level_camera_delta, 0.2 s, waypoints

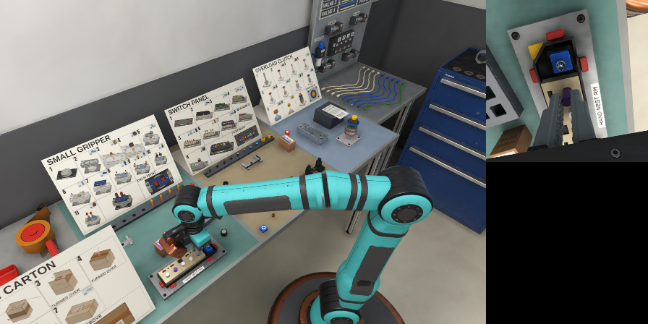R -145 910 586, 0 100 -1, 66 -1 -75, 10. Base. Camera 975, 0 67 74, 100 0 0

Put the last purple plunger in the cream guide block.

R500512499501499500490
